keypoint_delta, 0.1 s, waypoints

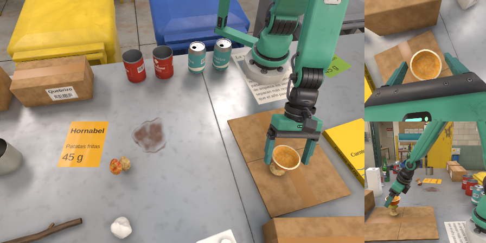R 274 584 272, -6 83 -55, -100 -9 -2, 94. Camera 681, -1 83 56, 100 1 0

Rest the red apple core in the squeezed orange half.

R483447529498499497498498499
